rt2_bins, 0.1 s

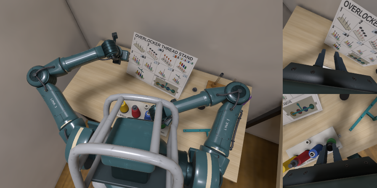R 280 -56 169, 28 -13 -95, -41 -91 1, 17. L 529 224 271, 47 1 -88, 1 -100 0, 29. Base. Camera 19 -44 963, 41 15 -90, 24 -97 -5

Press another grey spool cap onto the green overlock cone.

0 128 128 127 128 128 128 255 128 128 128 128 128 128 188 128 128 128
